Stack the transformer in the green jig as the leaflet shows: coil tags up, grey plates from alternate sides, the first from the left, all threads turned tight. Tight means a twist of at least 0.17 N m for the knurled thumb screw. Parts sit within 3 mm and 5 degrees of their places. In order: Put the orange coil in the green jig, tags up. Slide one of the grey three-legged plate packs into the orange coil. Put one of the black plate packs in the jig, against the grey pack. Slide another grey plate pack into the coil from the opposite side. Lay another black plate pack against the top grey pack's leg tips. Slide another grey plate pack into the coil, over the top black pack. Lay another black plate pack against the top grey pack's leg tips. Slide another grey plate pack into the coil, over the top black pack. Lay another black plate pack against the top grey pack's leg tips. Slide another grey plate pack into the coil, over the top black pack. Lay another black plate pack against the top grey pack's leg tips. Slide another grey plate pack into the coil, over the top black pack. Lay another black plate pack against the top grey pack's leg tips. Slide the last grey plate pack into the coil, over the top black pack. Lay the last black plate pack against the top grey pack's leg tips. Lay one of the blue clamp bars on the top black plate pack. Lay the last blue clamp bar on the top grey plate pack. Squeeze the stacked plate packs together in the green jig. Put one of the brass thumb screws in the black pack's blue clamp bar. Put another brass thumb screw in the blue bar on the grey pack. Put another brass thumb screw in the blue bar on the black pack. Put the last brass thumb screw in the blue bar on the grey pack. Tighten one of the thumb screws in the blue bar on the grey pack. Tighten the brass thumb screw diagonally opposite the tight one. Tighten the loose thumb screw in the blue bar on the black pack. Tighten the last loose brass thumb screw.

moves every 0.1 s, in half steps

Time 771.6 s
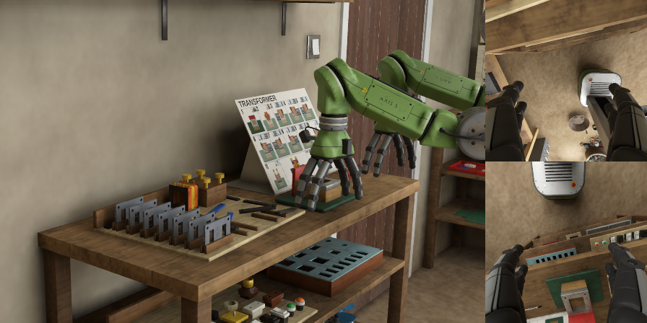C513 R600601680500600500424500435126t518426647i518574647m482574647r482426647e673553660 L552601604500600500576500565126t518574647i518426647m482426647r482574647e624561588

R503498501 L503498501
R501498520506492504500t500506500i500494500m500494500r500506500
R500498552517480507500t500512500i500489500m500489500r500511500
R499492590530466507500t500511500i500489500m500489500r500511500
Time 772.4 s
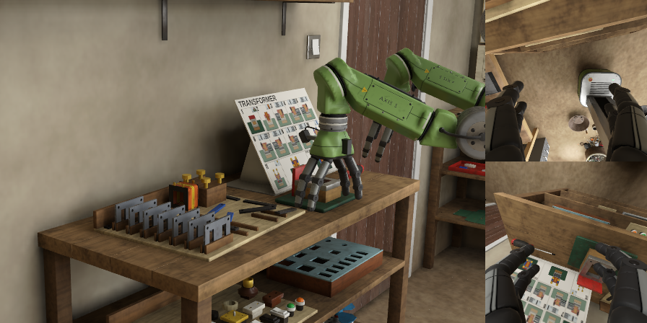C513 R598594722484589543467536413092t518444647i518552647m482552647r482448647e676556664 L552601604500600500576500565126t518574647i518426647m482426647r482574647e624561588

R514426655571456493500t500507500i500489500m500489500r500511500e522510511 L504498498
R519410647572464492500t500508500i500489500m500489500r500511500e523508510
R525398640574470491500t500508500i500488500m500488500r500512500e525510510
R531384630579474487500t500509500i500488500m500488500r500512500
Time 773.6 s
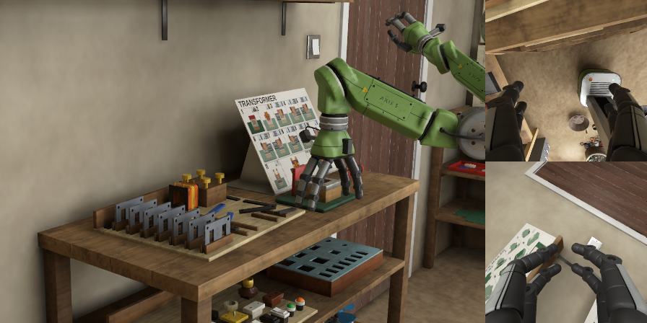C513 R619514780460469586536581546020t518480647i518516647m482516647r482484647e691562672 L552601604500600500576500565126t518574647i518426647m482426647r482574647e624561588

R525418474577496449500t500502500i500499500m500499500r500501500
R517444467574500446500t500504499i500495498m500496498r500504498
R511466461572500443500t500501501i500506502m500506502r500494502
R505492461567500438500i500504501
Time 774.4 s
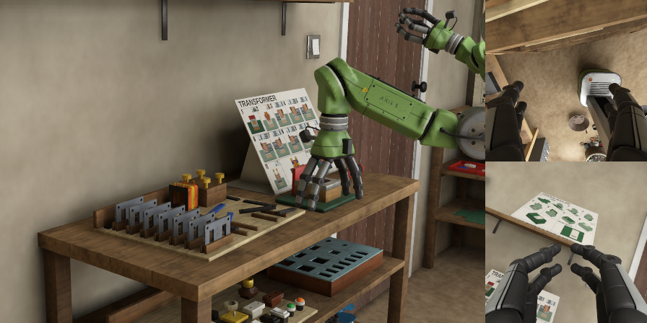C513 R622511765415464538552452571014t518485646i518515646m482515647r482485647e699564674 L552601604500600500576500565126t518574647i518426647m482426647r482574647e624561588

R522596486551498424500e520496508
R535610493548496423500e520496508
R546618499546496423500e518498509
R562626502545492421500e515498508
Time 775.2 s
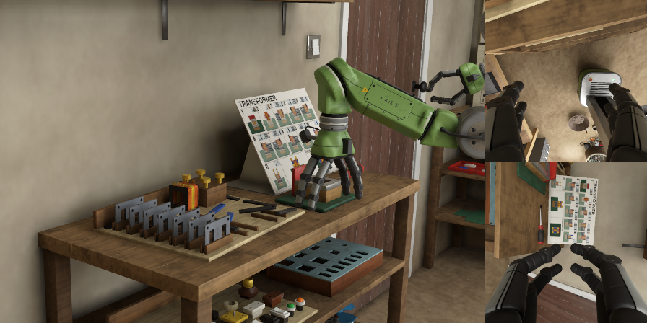C513 R651567765418550528453413515014t518485646i518515646m482515647r482485647e707564676 L552601604500600500576500565126t518574647i518426647m482426647r482574647e624561588

R632612491522474421500
R640602484519468423500
R643588476518460426500
R648574469514450427500
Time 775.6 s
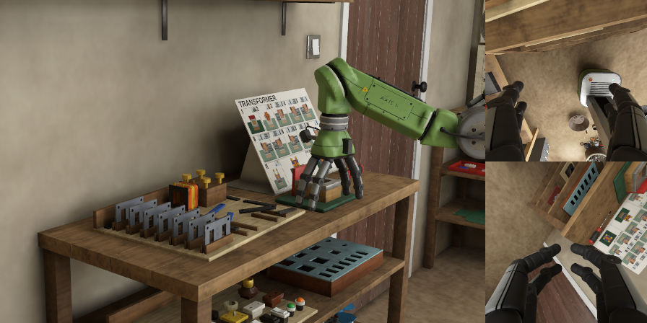C513 R683589761450584521414452484014t518485646i518515646m482515647r482485647e710565676 L552601604500600500576500565126t518574647i518426647m482426647r482574647e624561588

R653564462508444428500
R649550457499442433500
R644538453491444439500
R621524456489452452500
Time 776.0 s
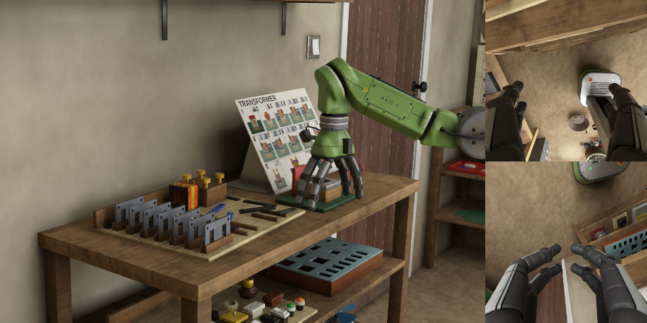C513 R716600751487599507416492447014t518485646i518515646m482515647r482485647e713565676 L552601604500600500576500565126t518574647i518426647m482426647r482574647e624561588

R593512461486462464500
R559504474490476476500
R523500488
Re498466492
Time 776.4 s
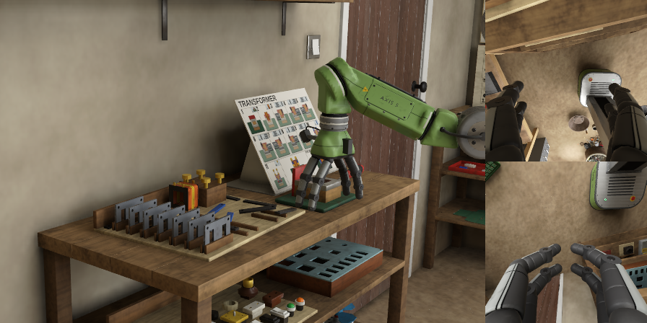C513 R727601747499600500424500435014t518485646i518515646m482515647r482485647e714565675 L552601604500600500576500565126t518574647i518426647m482426647r482574647e624561588

Re496466493
Re499466494
Re499466494
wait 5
R503498496
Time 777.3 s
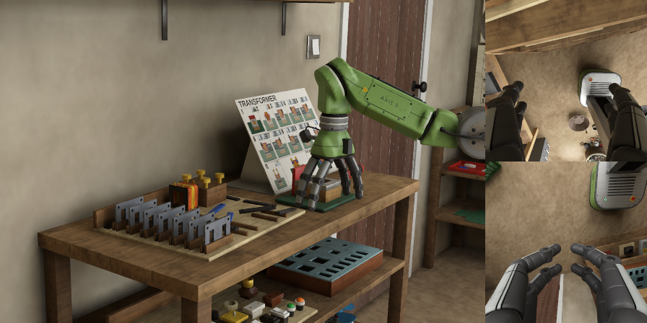C513 R726601747500600500424500435014t518485646i518515646m482515647r482485647e714565675 L552601604500600500576500565126t518574647i518426647m482426647r482574647e624561588

Re500466491
hold
hold
L496496502500508500500t500497500i500504500m500504500r500496500
L493490508500520500500t500491500i500509500m500509500r500491500
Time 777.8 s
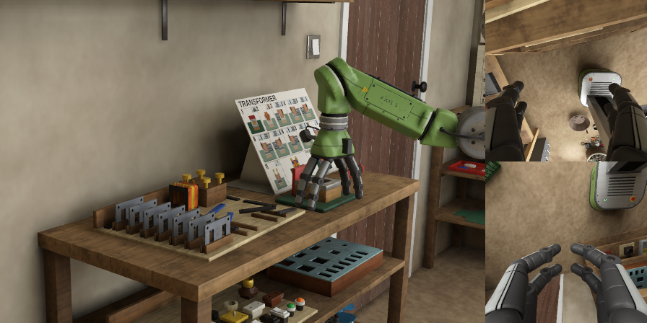C513 R727601746500600500424500435014t518485646i518515646m482515647r482485647e714565675 L552601604500600500577500563126t518573647i518427647m482427647r482573647e623561588

L489484519500536500500t500488500i500512500m500512500r500488500
L487482527500550500500t500490500i500511500m500511500r500489500
L490480537500562500500t500493500i500511500m500511500r500489500
L493482544500570500500t500495500i500511500m500511500r500489500
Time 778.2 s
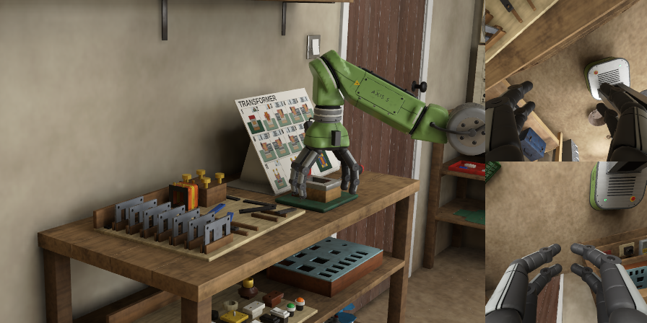C513 R727601746500600500424500435014t518485646i518515646m482515647r482485647e714565675 L549597611500600499595500531102t518560647i518442647m482442647r482558647e619559590

L496484545503574501500t500495500i500511500m500511500r500489500
L500488545502576499500t500494500i500504500m500504500r500496500
L503492546500576500500t500492500i500504500m500504500r500496500
L506494546500576500500i500500499m500500499r500500499
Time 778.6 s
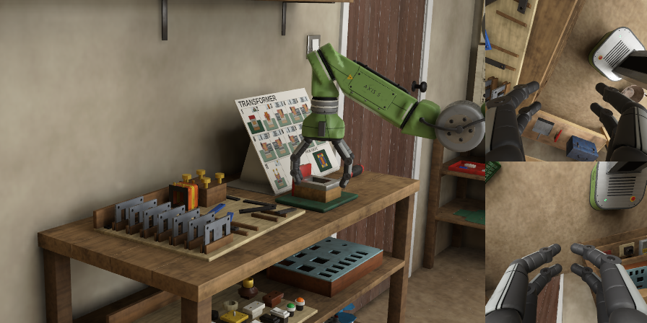C513 R727601746500600500424500435014t518485646i518515646m482515647r482485647e714565675 L549595621500600500597500474085t518552647i518451647m482451647r482549647e615559593

L503494546502574499500t500495500i500515499m500515499r500485499e488496515
L501496546502574499500t500501500i500502500m500502500r500498500e487494518
L501496546500576500500t500500499i500501500m500501500r500499500e485494519
L500496547500574500500t500498499i500495500m500495500r500505500e484494522
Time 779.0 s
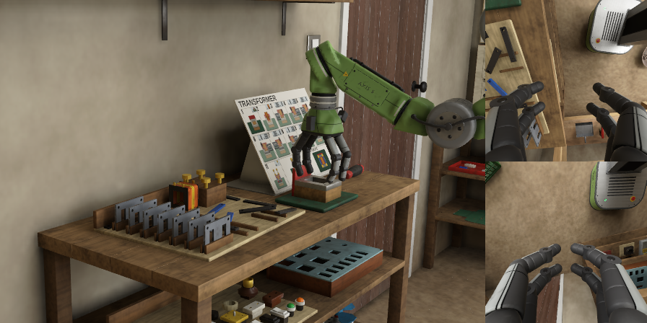C513 R727601746500600500424500435014t518485646i518515646m482515647r482485647e714565675 L549594632500600499566499425077t518549647i518456647m482456647r482544647e613558597

L498496548503574501500t500497500e484492522
L497496547503576501500e484490522
L497496547502576499500e481490525
Re500502500 L497498547500574500500e483486524
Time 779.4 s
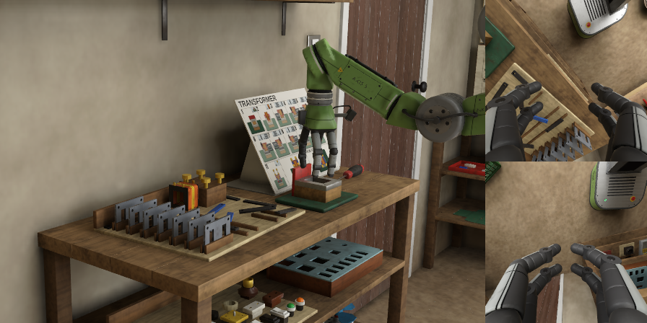C513 R727601746500600500424500435014t518485646i518515646m482515647r482485647e714565675 L549593642500600500522500402076t518546647i518454646m482454646r482546646e609556603

L496498549501576502500e486486525
L496498549503576501500
L497500547502574499500
L497500547500576500500
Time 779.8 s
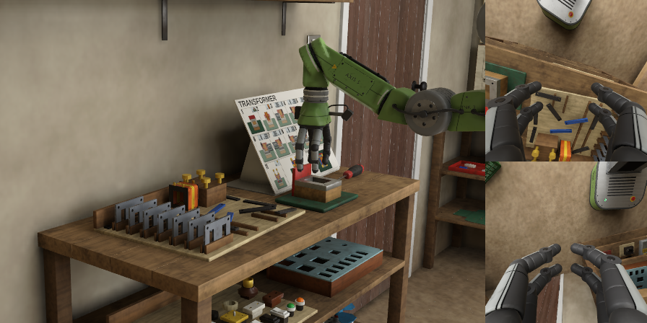C513 R727601746500600500424500435014t518485646i518515646m482515647r482485647e714565675 L547593654501600500458500409076t518546647i518454646m482454646r482546646e605554609

L496498549501576502500
L496498549503574501500
L497500547503574501500
L497502547501576502500
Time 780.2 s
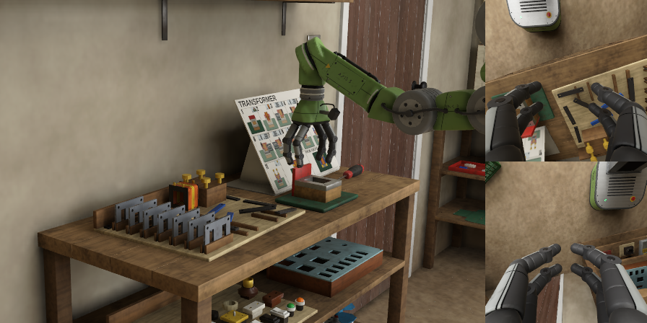C513 R727601746500600500424500435014t518485646i518515646m482515647r482485647e714565675 L546594665500600500415500447076t518546647i518454646m482454646r482546646e600555616

L498502548500576500500
L495502547502574499500
L495504547503574501500
L497506547501576502500
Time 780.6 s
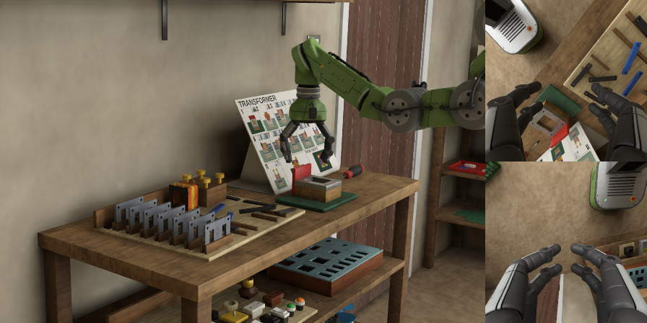C513 R727601746500600500424500435014t518485646i518515646m482515647r482485647e714565675 L545595677501600499400501503076t518546647i518454646m482454646r482546646e596556624

L498508544501574502500
L497512542503574501500
L499516537503566501500
L498516528503556501500
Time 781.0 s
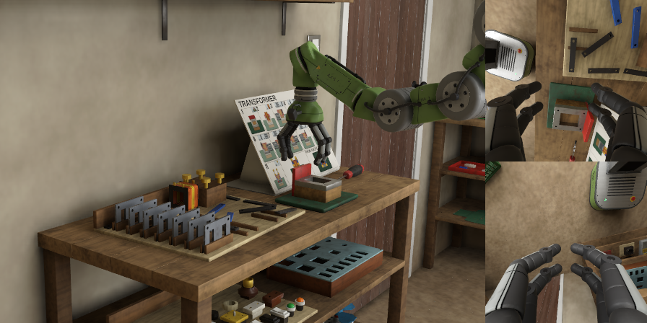C513 R727601746500600500424500435014t518485646i518515646m482515647r482485647e714565675 L545598687500600499416501555076t518546647i518454646m482454646r482546646e593557631

L497514517503540501500
L499510507501526502500
L500504500501512502500
hold
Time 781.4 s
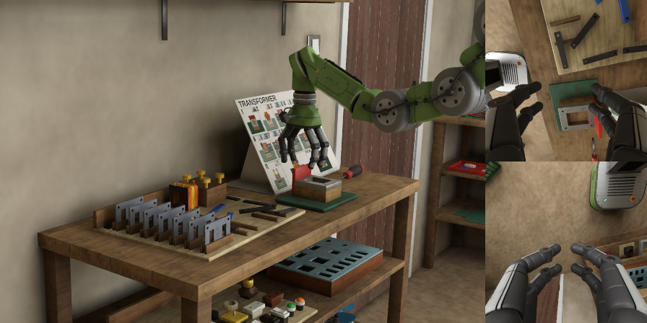C513 R727601746500600500424500435014t518485646i518515646m482515647r482485647e714565675 L544600690500600500431500572076t518546647i518454646m482454646r482546646e593558633

hold
L501498497
hold
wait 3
L502498495
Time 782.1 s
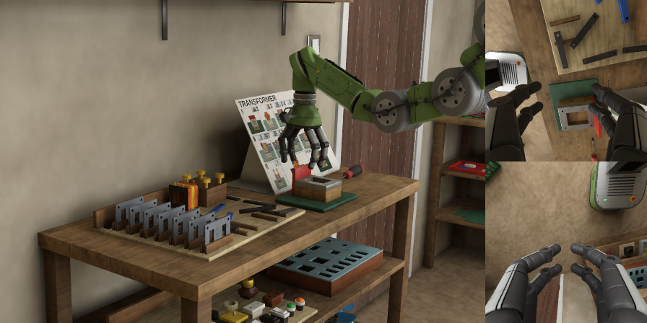C513 R727601746500600500424500435014t518485646i518515646m482515647r482485647e714565675 L544600690500600500430500572076t518546647i518454646m482454646r482546646e593558633

hold
hold
hold
B502501501
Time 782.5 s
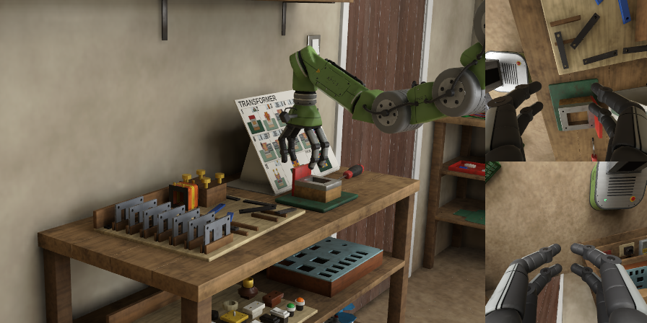C513 R727601746500600500424500435014t518485646i518515646m482515647r482485647e714565675 L544600689500600500430500572076t518546647i518454646m482454646r482546646e593558633

B508503504
B516505508
L495502498 B525508513
B533511517
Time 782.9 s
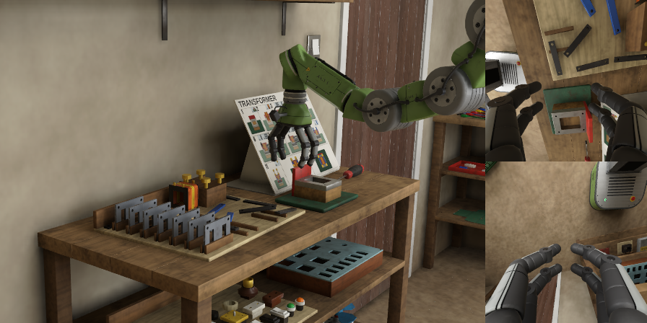C513 R716601752499600500426500433014t518485646i518515646m482515647r482485647e706565679 L535599689499600500428499570076t518546647i518454646m482454646r482546646e586558634

B539513520
B544515523
B548517525
B550517526
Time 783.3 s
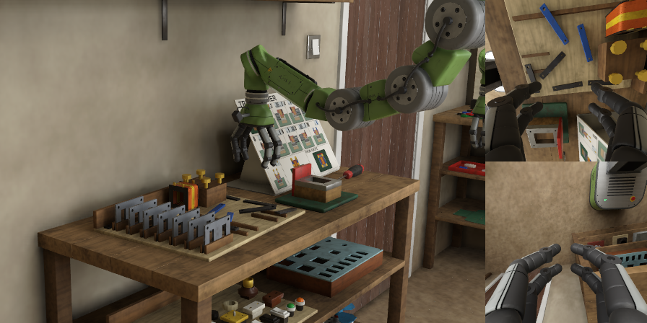C513 R685601765500600500431500428014t518485646i518515646m482515647r482485647e683565691 L510600689500600500423500564076t518546647i518454646m482454646r482546646e567558637

B550517526
B550517526
B548517525
B544515523
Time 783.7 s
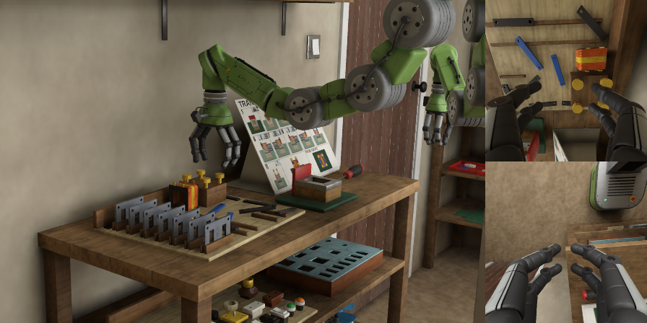C513 R652601776500600500437500423014t518485646i518515646m482515647r482485647e656565702 L483600686500600500419500558076t518546647i518454646m482454646r482546646e545558639

B539513520
B533511517
B525508513
B517505509
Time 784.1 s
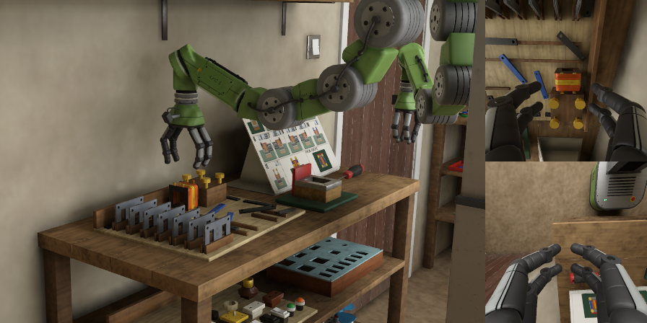C513 R632601781500600500440500420014t518485646i518515646m482515647r482485647e637565708 L467601683500600500416500554076t518546647i518454646m482454646r482546646e530558639

B509503505
hold
R504498498
hold
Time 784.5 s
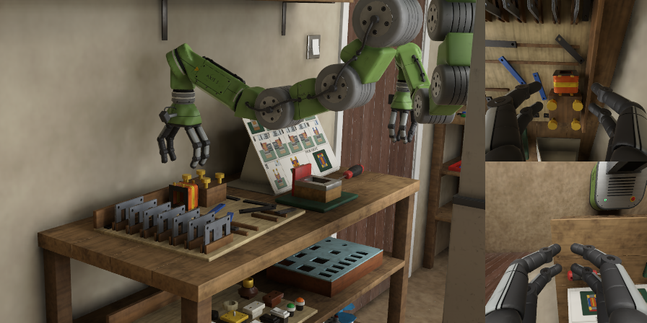C513 R631601781500600500441500419014t518485646i518515646m482515647r482485647e634565708 L466600683500600500416500554076t518546647i518454646m482454646r482546646e527558639

hold
hold
hold
hold
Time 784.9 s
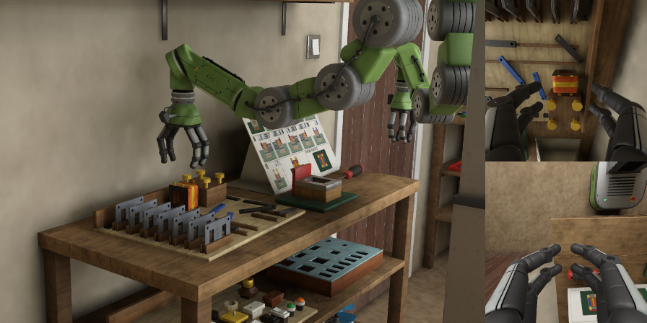C513 R630601781500600500441500419014t518485646i518515646m482515647r482485647e634565709 L466600683500600500416500554076t518546647i518454646m482454646r482546646e527558640

hold
hold
hold
L502502499
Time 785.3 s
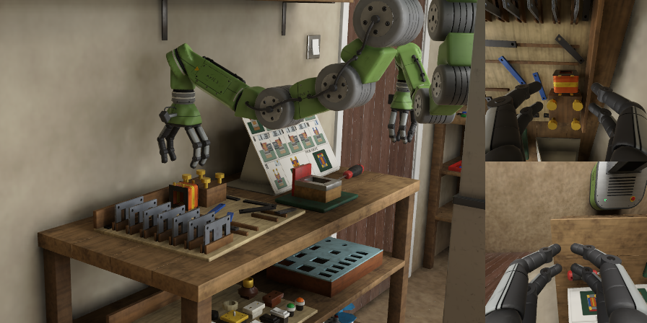C513 R630601781500600500441500419014t518485646i518515646m482515647r482485647e634565709 L466600683500600500416500554076t518546647i518454646m482454646r482546646e527558640

L502506499
L502508499
L504512498
L504514498
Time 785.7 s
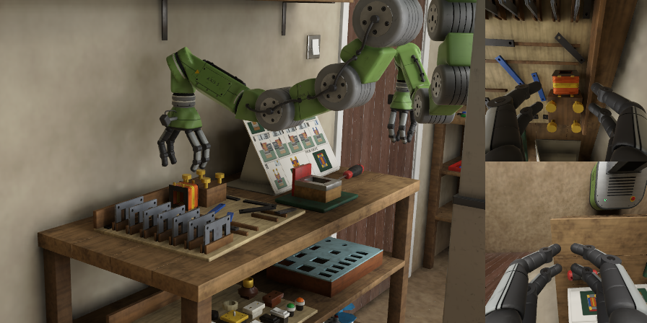C513 R630601781500600500441500419014t518485646i518515646m482515647r482485647e634565709 L467603683500600500416500554076t518546647i518454646m482454646r482546646e527559639

L505514497
L504510498
L502506499
L501500497500502500500
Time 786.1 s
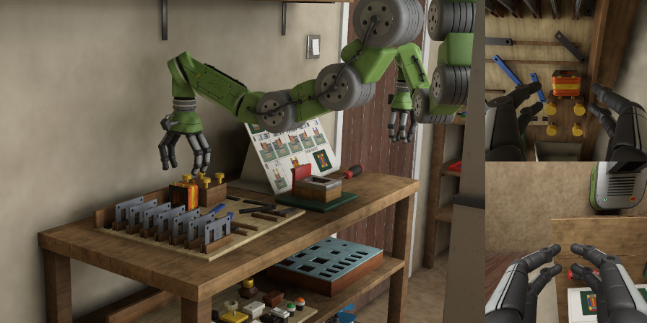C513 R630601781500600500441500419014t518485646i518515646m482515647r482485647e634565709 L467605684500600500416500554076t518546647i518454646m482454646r482546646e528560639

hold
hold
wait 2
L502504499
L502512499502498499500
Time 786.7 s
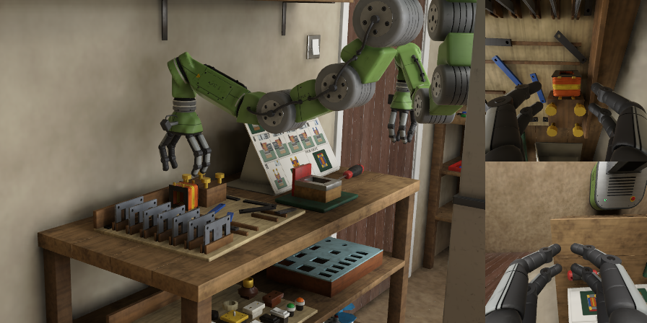C513 R630601781500600500441500419014t518485646i518515646m482515647r482485647e634565709 L467605683500600500416500554076t518546647i518454646m482454646r482546646e528560639

L499520498502496499500
L498526496
L499532498500498500500
L501536497
